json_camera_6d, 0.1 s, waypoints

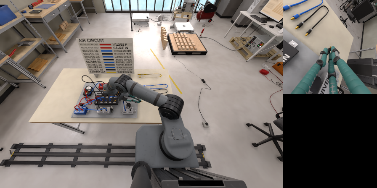R -24 62 881, 78 36 52, 63 -40 -67, 15. Base. Head 0 57. Camera 842, 0 -54 -84
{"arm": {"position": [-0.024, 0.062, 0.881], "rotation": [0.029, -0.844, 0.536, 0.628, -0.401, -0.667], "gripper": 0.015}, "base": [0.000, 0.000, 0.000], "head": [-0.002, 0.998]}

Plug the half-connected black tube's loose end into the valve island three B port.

{"arm": {"position": [-0.012, 0.057, 0.882], "rotation": [0.026, -0.843, 0.538, 0.631, -0.403, -0.662], "gripper": 0.000}, "base": [0.000, 0.000, -0.001], "head": [-0.002, 0.998]}
